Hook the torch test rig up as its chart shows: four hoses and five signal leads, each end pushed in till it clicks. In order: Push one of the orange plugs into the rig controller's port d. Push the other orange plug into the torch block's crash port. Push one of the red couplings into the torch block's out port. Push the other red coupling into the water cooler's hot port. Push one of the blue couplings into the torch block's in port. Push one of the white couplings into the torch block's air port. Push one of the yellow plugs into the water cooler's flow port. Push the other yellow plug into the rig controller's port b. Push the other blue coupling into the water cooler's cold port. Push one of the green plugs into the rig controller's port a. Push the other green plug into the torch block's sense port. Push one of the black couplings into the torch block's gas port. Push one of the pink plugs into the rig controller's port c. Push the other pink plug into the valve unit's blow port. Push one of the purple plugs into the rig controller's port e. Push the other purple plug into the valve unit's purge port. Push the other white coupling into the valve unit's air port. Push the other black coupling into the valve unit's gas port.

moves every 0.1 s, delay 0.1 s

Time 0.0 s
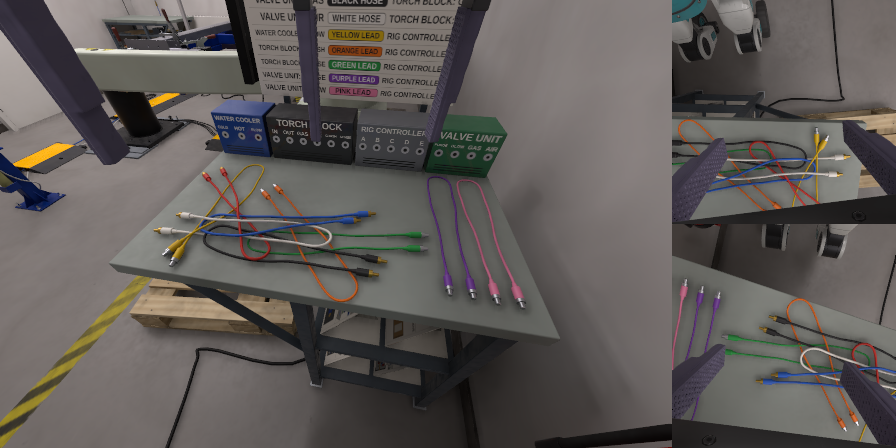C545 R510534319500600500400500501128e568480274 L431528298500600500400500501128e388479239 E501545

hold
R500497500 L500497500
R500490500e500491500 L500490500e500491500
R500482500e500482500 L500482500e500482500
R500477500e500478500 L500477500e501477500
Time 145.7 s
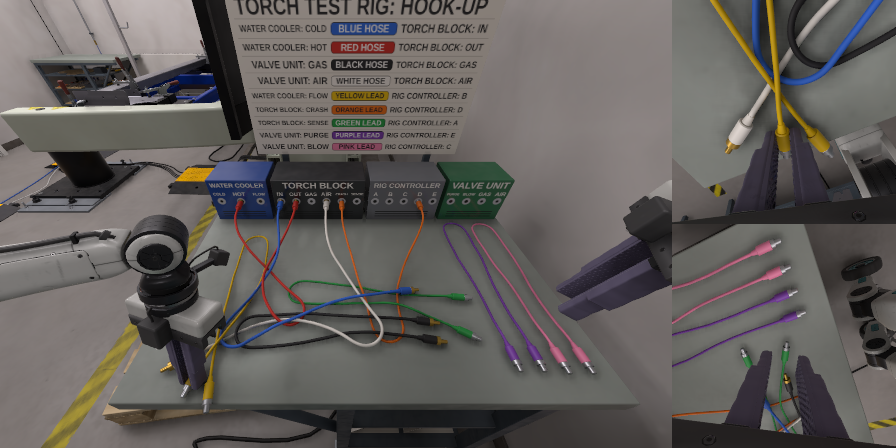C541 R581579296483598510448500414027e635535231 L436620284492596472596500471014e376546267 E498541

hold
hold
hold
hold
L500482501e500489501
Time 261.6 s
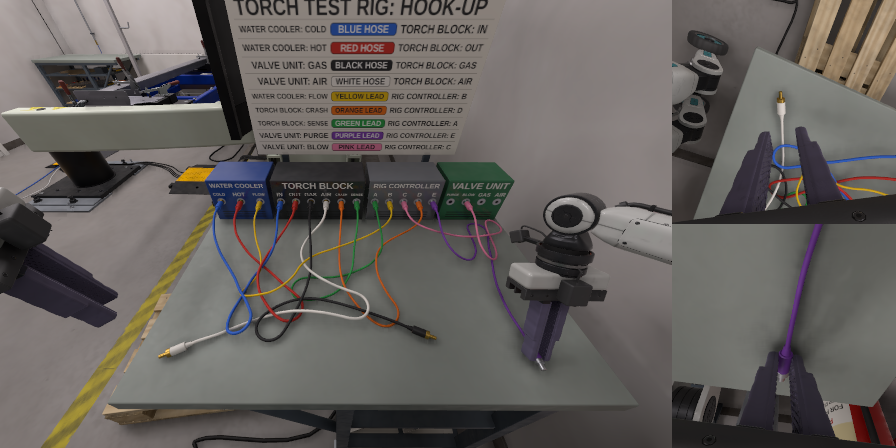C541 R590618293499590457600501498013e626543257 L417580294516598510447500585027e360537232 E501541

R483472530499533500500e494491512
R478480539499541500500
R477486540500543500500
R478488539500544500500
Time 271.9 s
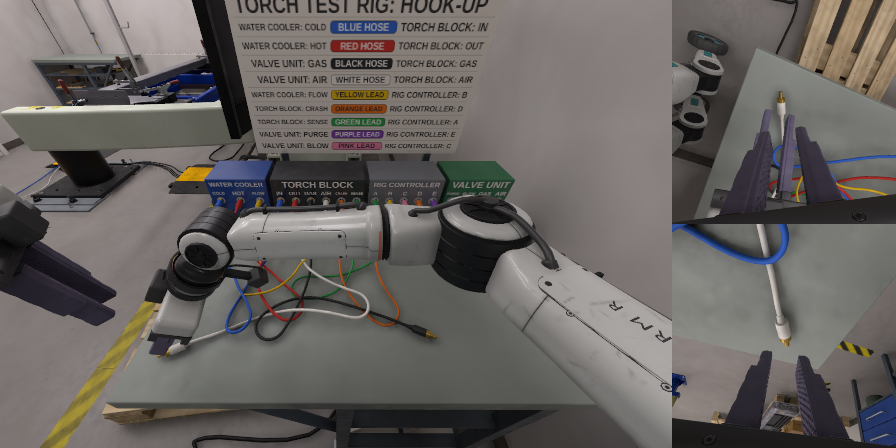C541 R423608296443582491516500401027e536547295 L417579294516598510447500585027e360537233 E501541

R500530504
R500523502
R500513500
hold
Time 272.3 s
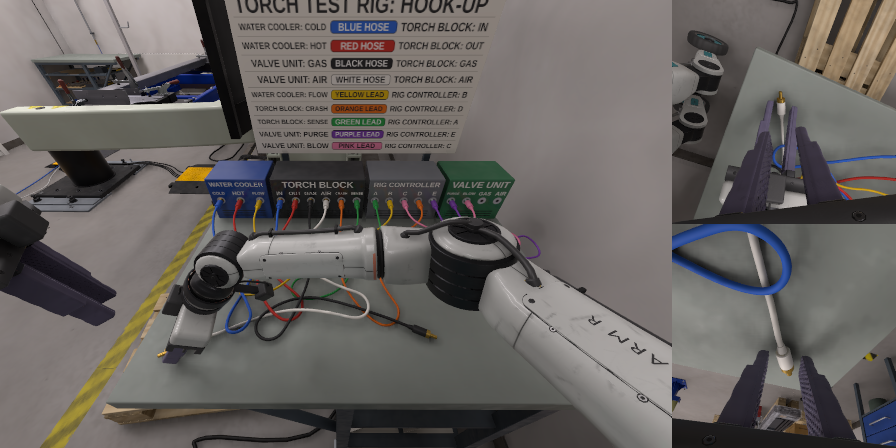C541 R423619297443582491515500401034e535553293 L417579294516598510447500585027e360537233 E501541

hold
R500500501500500500466
hold
hold
hold
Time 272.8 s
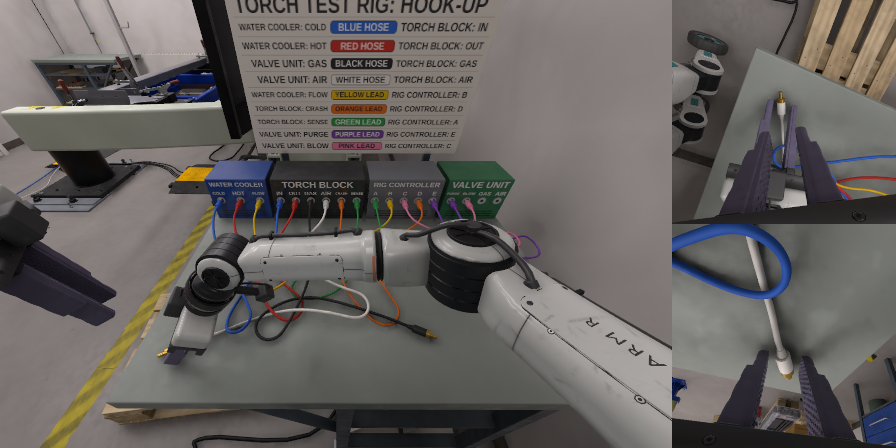C541 R423619297443582491515500401034e535554293 L417579294516598510447500585027e360537233 E501541

hold
hold
hold
hold
R501482499e503486503
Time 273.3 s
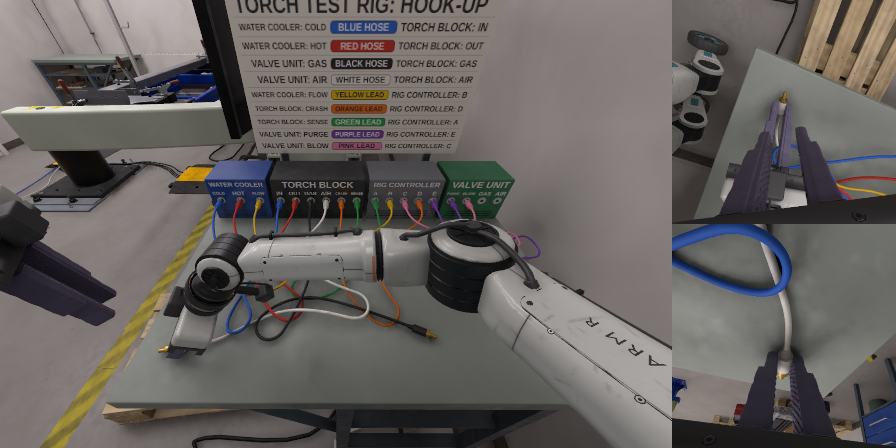C541 R423619297443582491515500401015e535554293 L417579294516598510447500585027e360537233 E501541

R505465499500502500500
R523465495500509500500
R543475491500517500500
R556482489500522500500
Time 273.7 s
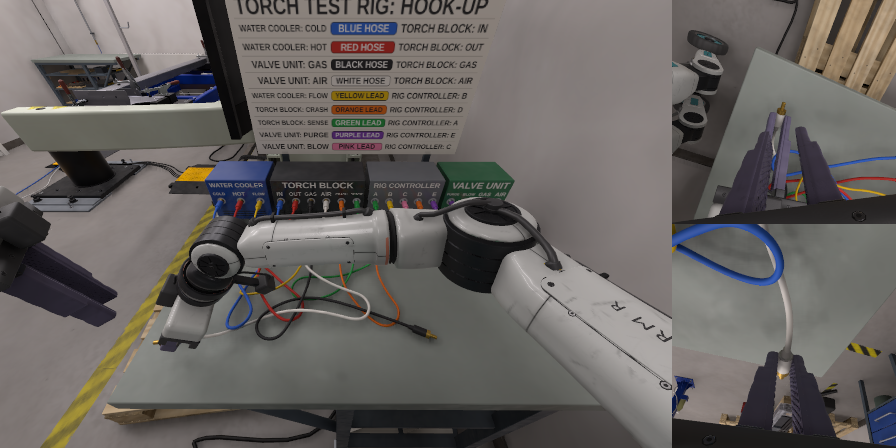C541 R427609296443582495509501400015e541546296 L417580294517598510447500585027e361537232 E501541

R562487487499524500500
R564491487499525500500
R565492490499526499500
R566492495499525499500
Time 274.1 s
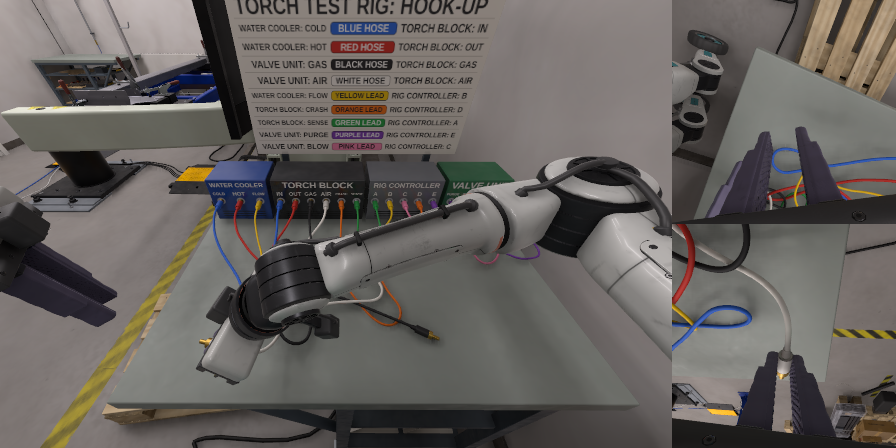C541 R453602291443581516474501404015e563537298 L417580294517598510447500585027e360537232 E501541

R566493501500523499500e543496491
R566495508500522499500e549494488
R566497514500520499500e552495481 Le500499500
R564498520500517499500e556497474
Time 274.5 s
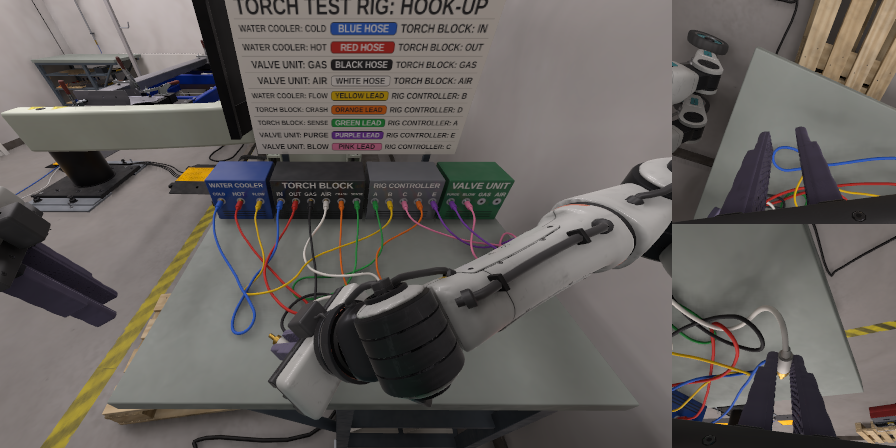C541 R481599291452581534442500418015e583536294 L417580294517598510447500585027e360537232 E501541

R561499527499515499500e557498467
R559499532499513499500e554496461
R558501534500511499500
R557501535500511499500
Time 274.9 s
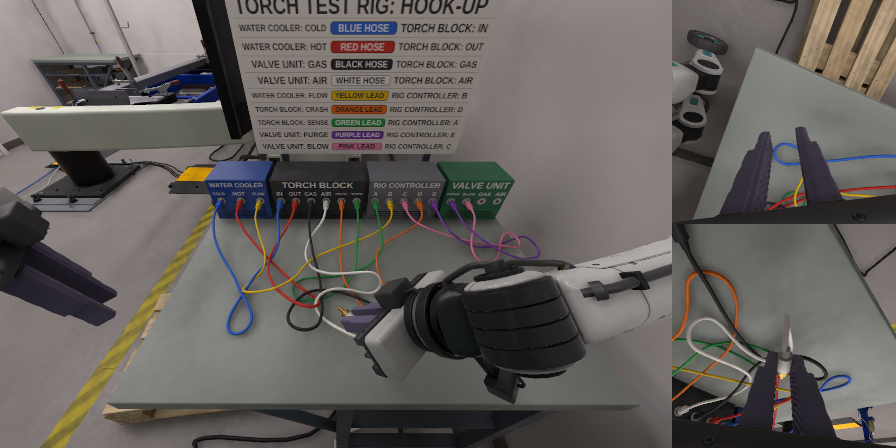C541 R508598302461581544425500434015e608535279 L417580294517598510447500585027e360537232 E501541

R556500536500511499500
R555500537500510499500
R556500537501510499500
R556500537501510499500e517499469
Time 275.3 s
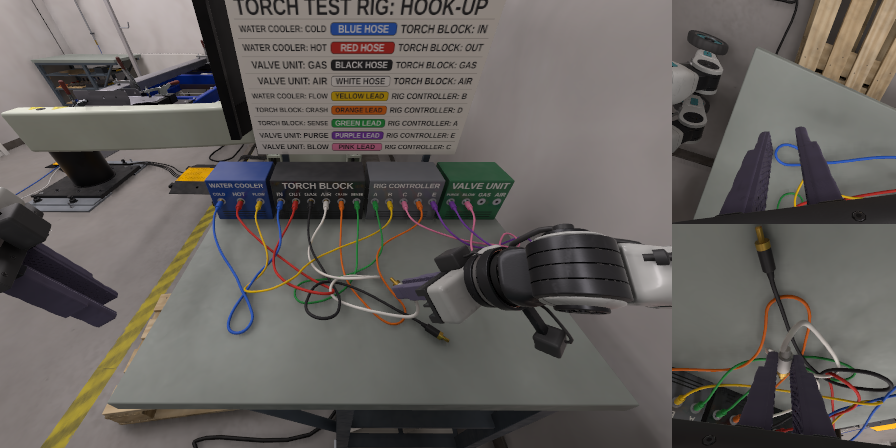C541 R535598319469581550415500448015e627536257 L417580294517598510447500585027e360537232 E501541

R556500536500510499500e511498476
R556500537500511499500e509499481
R557500537500511499500e506502487
R557500536501510499500e504502490
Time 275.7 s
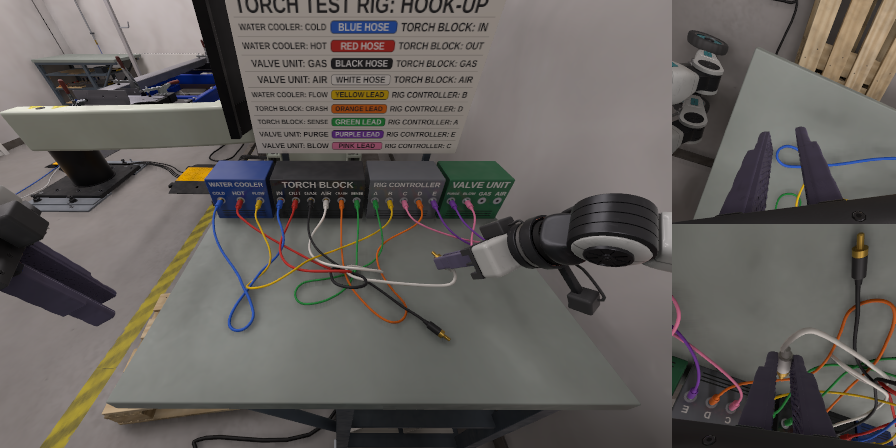C541 R556598333476581554408500460015e630535249 L417579294517598510447500585027e360537233 E501541

R557501536501510499500e502501495
R556501536500510499500e500499500
R556500536500510499500e498498505
R556500537501510499500
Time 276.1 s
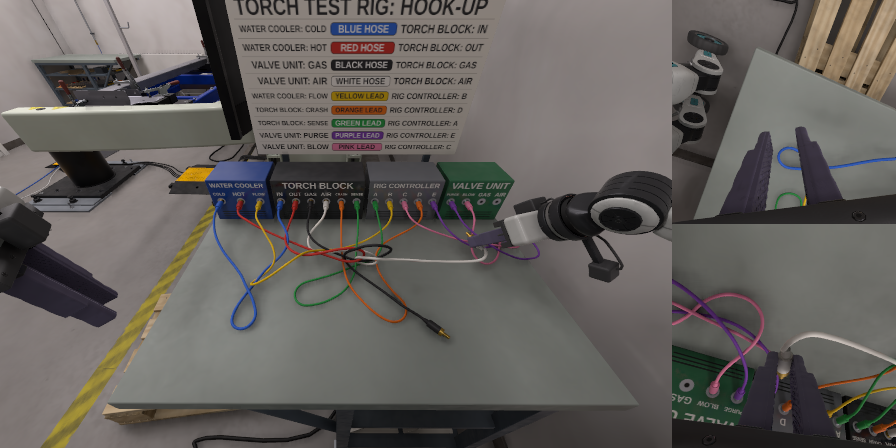C541 R584599351486581557403500476014e631536248 L417580294517598510447500585027e360537232 E501541

R556500537501510499500
R555500537501510499500
R552501537501510499500
R539506537501509499500
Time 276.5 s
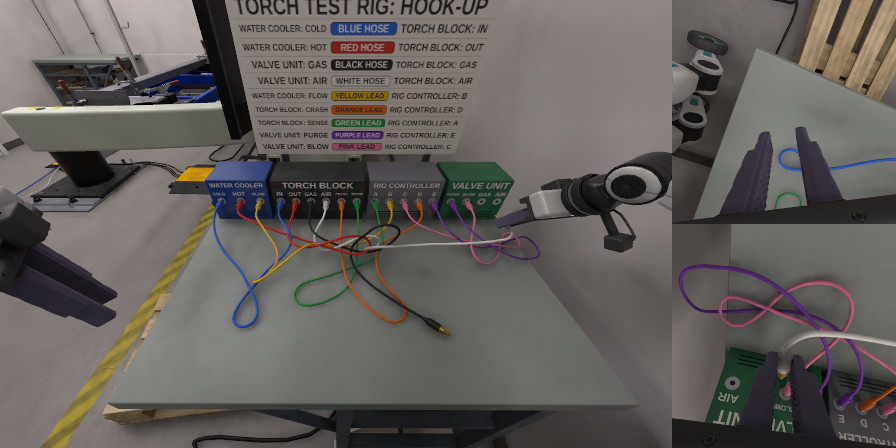C541 R607599367494581559400500490014e627537255 L417580294517598510447500585027e360537232 E501541

R523511536500507499500
R510514532500505499500e481504531
R504513527501504498500e481504527
R502508517e488503516
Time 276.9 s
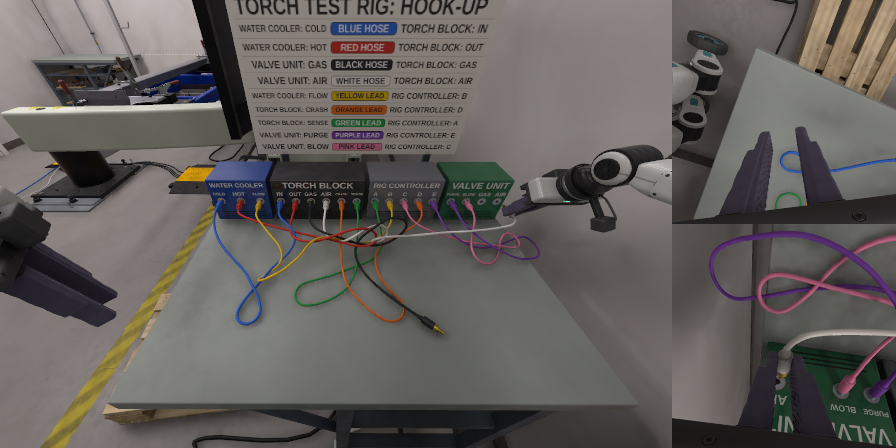C541 R616603380499581559400499499014e621538266 L417580294516598510447500585027e360537232 E501541

R501503506501501499500e496501505
hold
hold
hold
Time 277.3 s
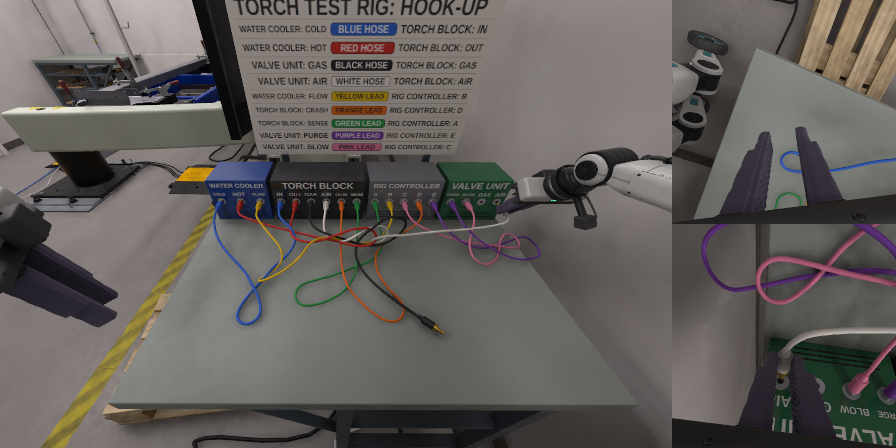C541 R616605384501580559400500501014e618539270 L417580294517598510447500585027e360537232 E501541

R501500501
R501499503
R501499505
R501500506
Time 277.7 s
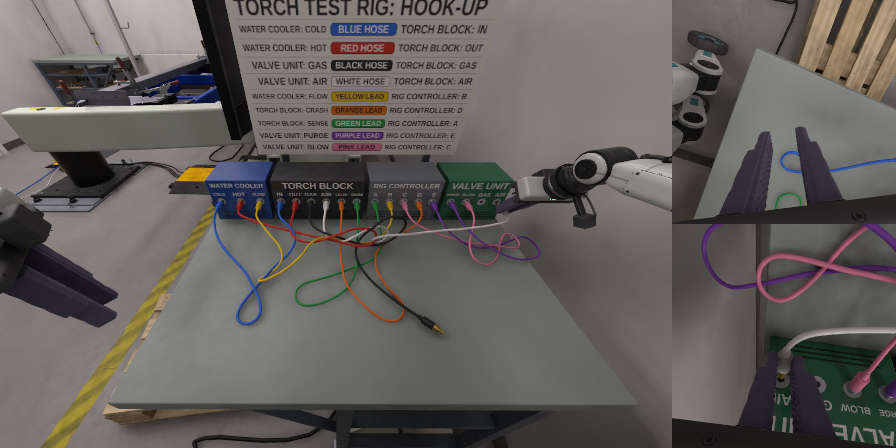C541 R616605385501580559400500501014e617539271 L417580294517598510447500585027e360537232 E501541

R501500506
R501500505
R501500505
R501500507
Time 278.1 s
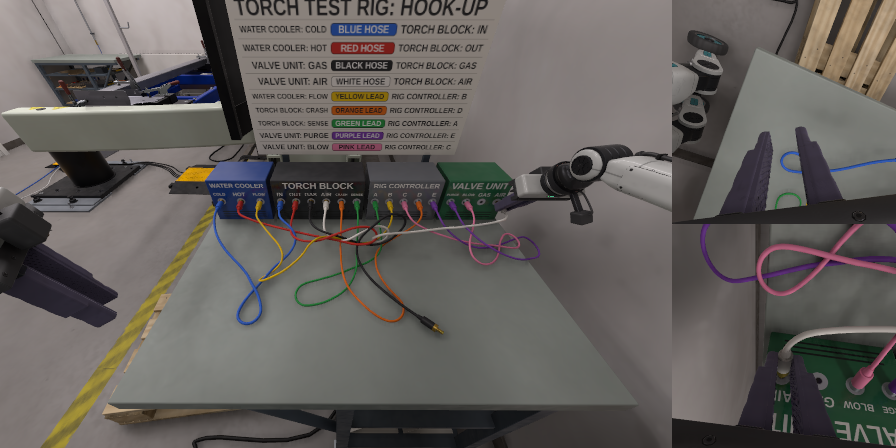C541 R616605387501581559400500501014e615540273 L417580294517598510447500585027e360537232 E501541

R502500508
R502500509
R502500509
R502500511
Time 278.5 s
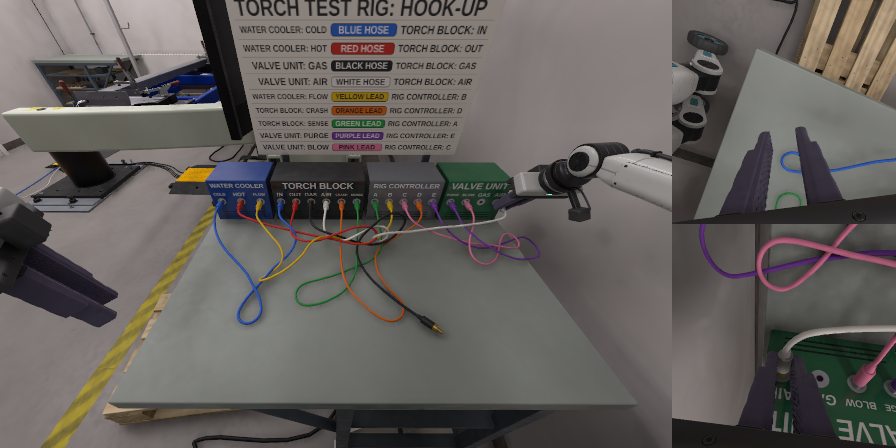C541 R616605389501581558400500501014e614540275 L417580294517598510447500585027e361537233 E501541

R502501513
R502501514
R501502501500500500500
R501501502501500500500
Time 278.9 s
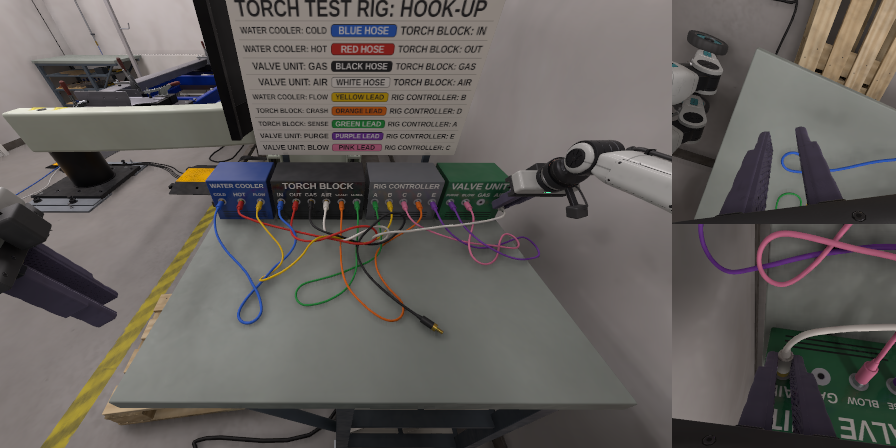C541 R616605390501582557400500501014e611541278 L417580294517598510447500585027e361537233 E501541

hold
hold
hold
hold
R501501502502500499500
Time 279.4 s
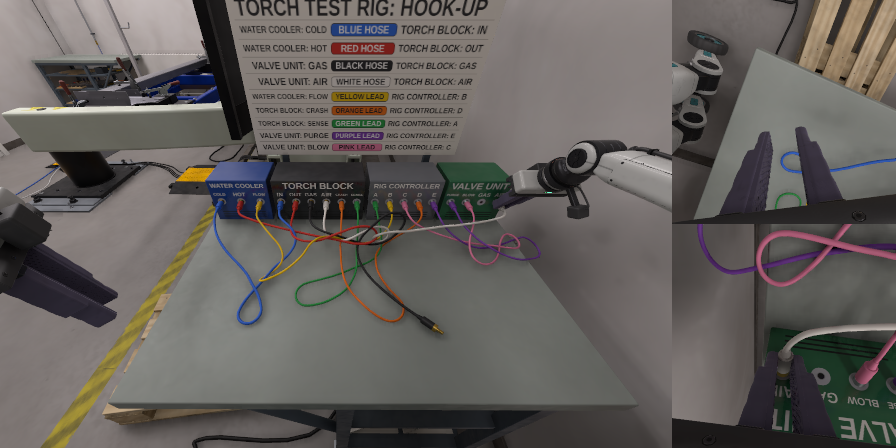C541 R616605390500582558400500501014e612541277 L417580294517598510447500585027e360537233 E501541

R501501500
R501500499
R501500498
hold
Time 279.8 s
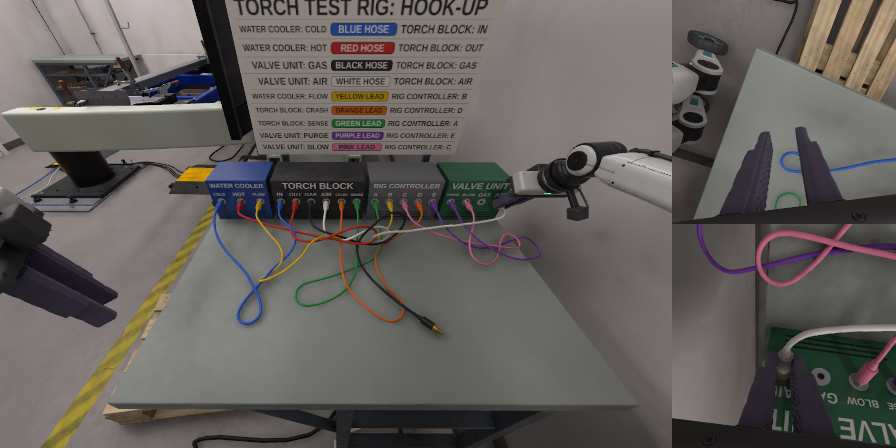C541 R616605390501581559400500501014e613541275 L417580294517598510447500585027e360537232 E501541

hold
R500500500500500500500
hold
hold
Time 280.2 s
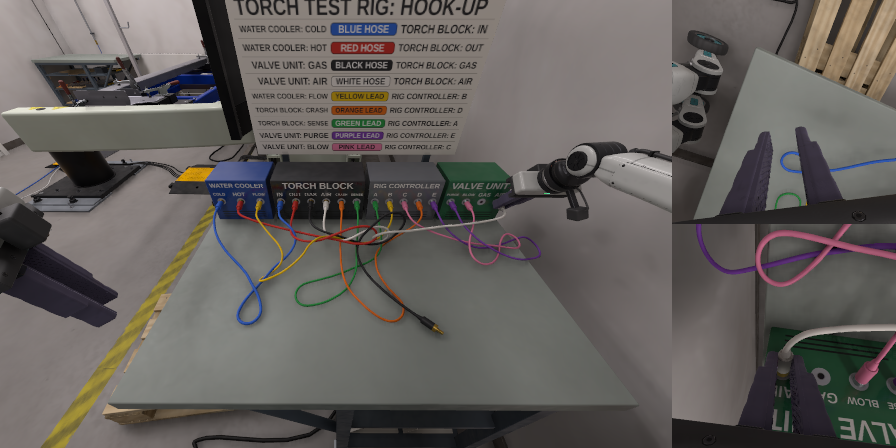C541 R616605390501581559400500502014e613541275 L417580294517598510447500585027e360537232 E501541

hold
R500500500500500500500
hold
hold
hold
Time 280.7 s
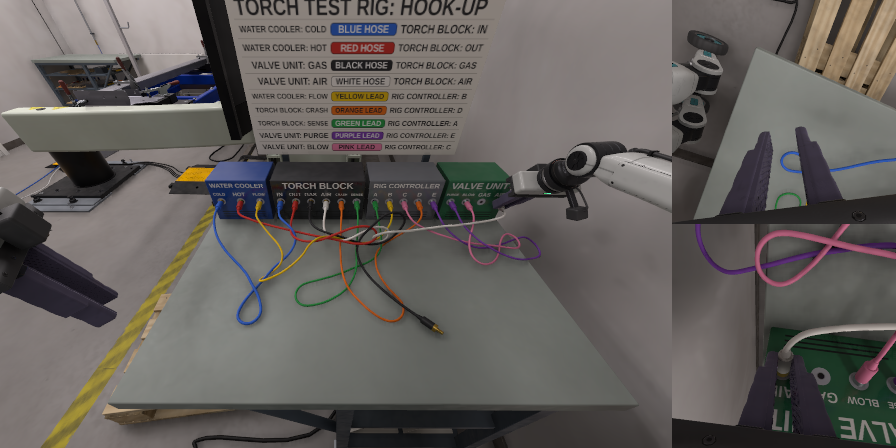C541 R616605390501581559400500502014e613541276 L417580294517598510447500585027e360537232 E501541

R500500500500500500513
hold
hold
hold
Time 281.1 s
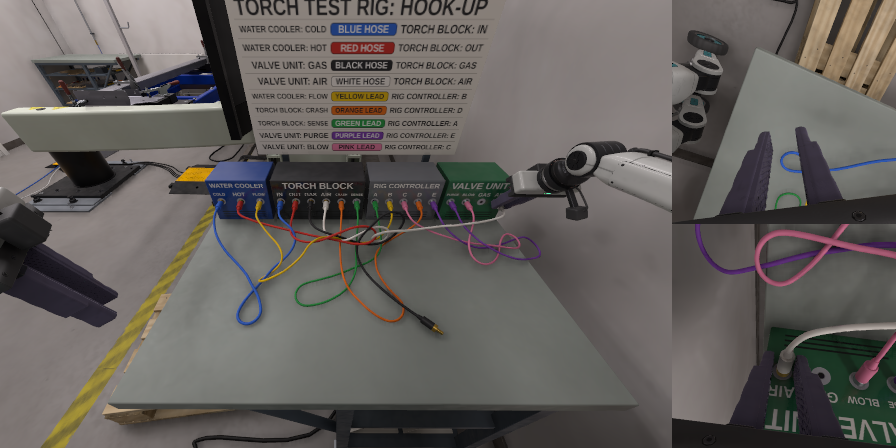C541 R616605390501581559400500502027e613541276 L417580294517598510447500585027e360537232 E501541

hold
R500492493501499499500
R501479483501498499500
R495475473500489500500
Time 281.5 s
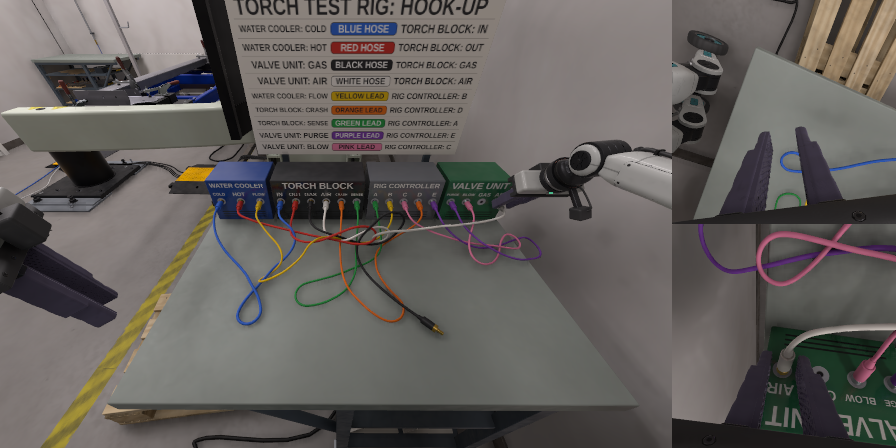C541 R616601386501580559400501501027e617539271 L417580294517598510447500585027e360537232 E501541

R483480467499475500500
R475490465498463500500
R471497466498456500500
R469501467498453500500e499506502
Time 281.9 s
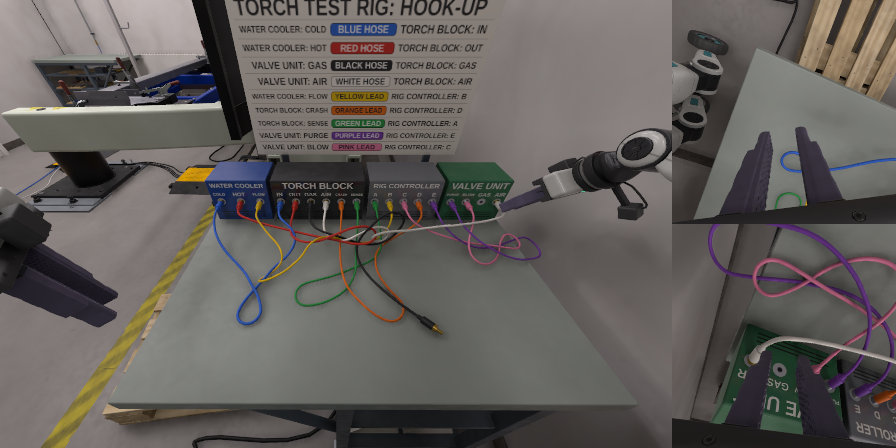C541 R609595374479582554408501462027e623538263 L417580294517598510447500585027e360537232 E501541

R468502467499452500500e493503512
R467502467499451500500
R467501467499452499500
R467502467499452499500
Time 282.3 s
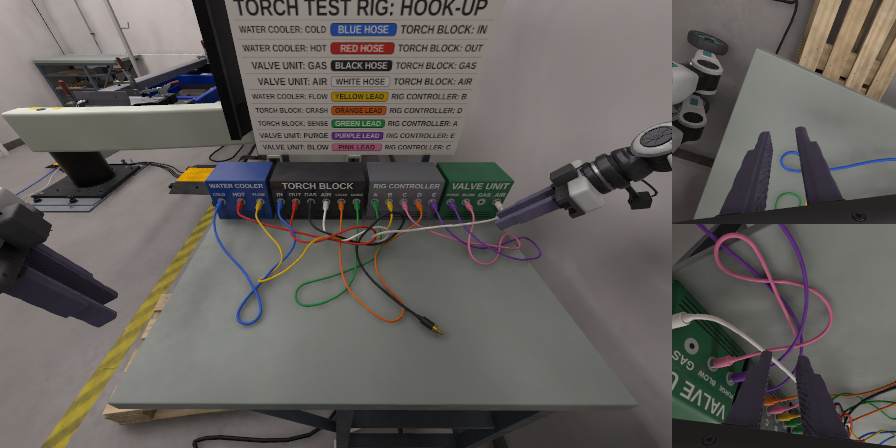C541 R595596359450583526455501411027e621540266 L417580294516598510447500585027e360537232 E501541

R468502467499452499500
R468502467499453499500e472496527
R468502467500453498500
R469502467500453498500
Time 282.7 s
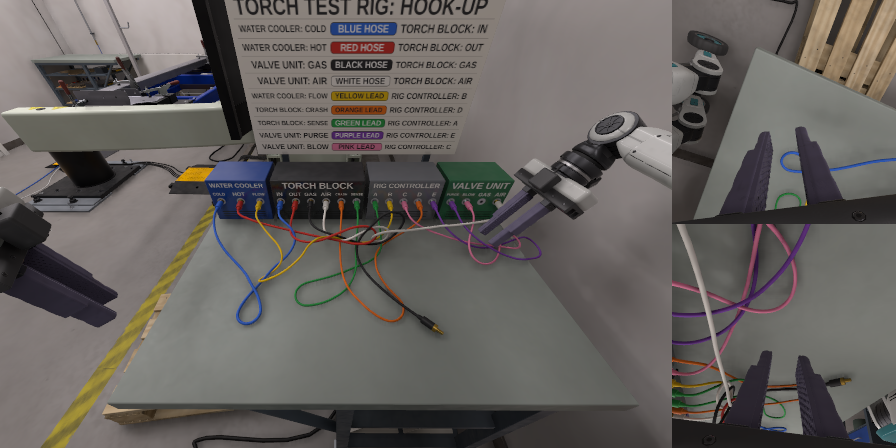C541 R580596343448584483533501406027e608539280 L417580294516598510447500585027e360537232 E501541

R470503468500453499500
R471505469500453499500
R472506470500453499500e480497513
R473508470501453499500e483497511
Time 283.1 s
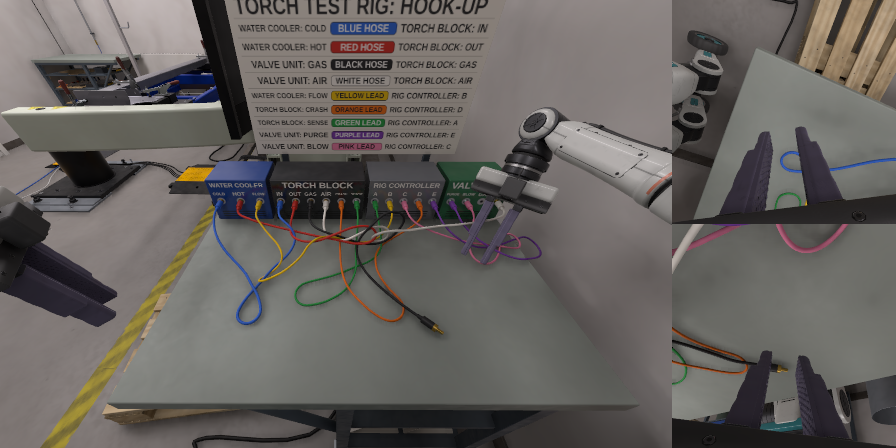C541 R569598331469585457582501443027e601540285 L417580294516598510447500585027e360537232 E501541

R474508471501453500500e485493510
R475510473500454500500e483489509 Le500499499
R475511474500454500500e481487509
R476512474500454500500e482492508
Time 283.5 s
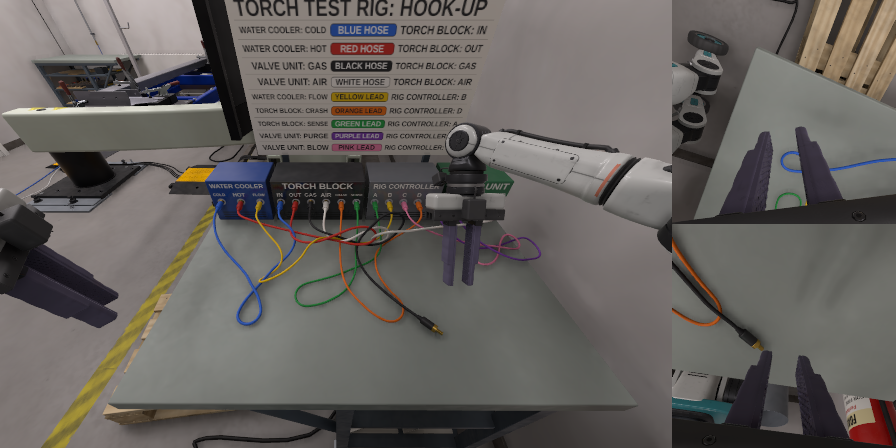C541 R556603318510586449598500519027e591535290 L417580294516598510447500585027e360537232 E501541

R476511475501455501500e482492508
R480510478500462501500e484490506
R485508484500471501500e488492504
R491505490500483501500
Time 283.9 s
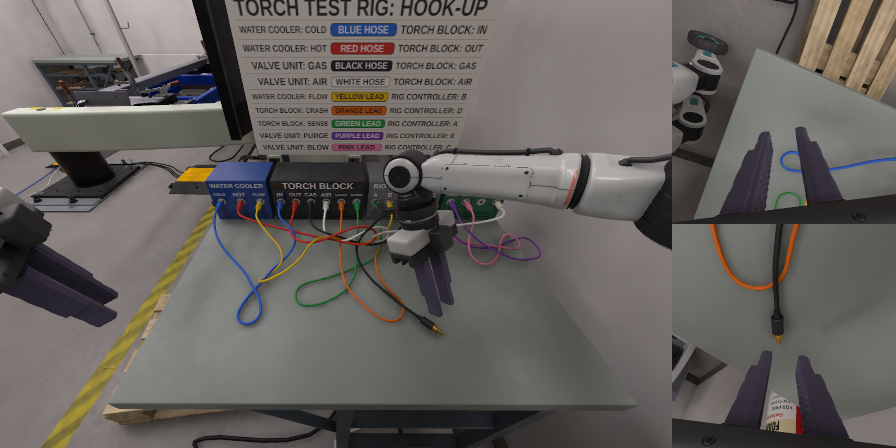C541 R548607309534586462575500567027e586533293 L417580294517598510447500585027e360537232 E501541

hold
hold
R500503500
R499516502
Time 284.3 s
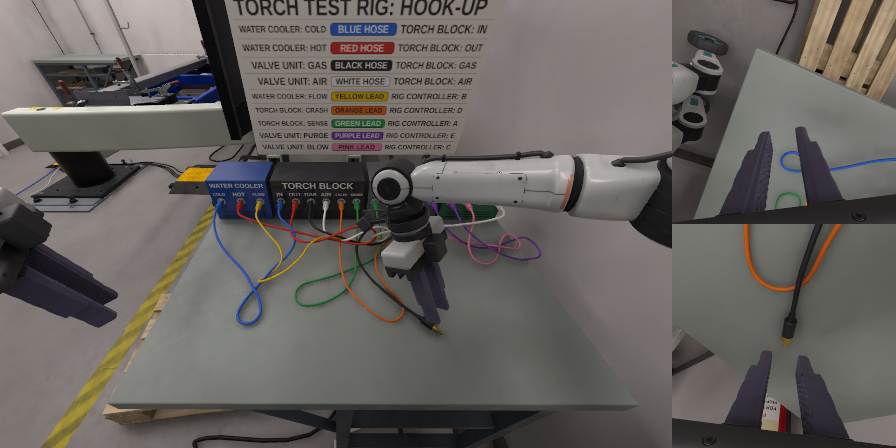C541 R546608307537586466567500574027e584532293 L417580294516598510447500585027e360537232 E501541

R499529503500502500500
R499530503
R499522501
R499511500
